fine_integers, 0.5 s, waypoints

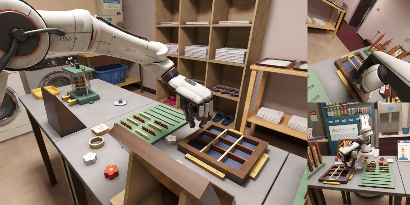R 758 -21 73, 4 -10 -99, 38 -92 10, 1, tips 21 50 176, 23 83 178, 9 62 102, -14 56 91, -31 57 82. Base. Camera 237 -324 416, 64 65 -40, 71 -71 -2
75770,-2132,7288,29806,5929,309,99,2098,5019,17643,2259,8263,17816,861,6233,10233,-1411,5598,9087,-3115,5668,8232,0,0,0

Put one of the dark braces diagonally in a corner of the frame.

74794,3334,7372,28547,11547,420,144,2112,5030,17643,2254,8357,17818,870,6226,10570,-1411,5698,9287,-2959,5592,8445,5,-5,1
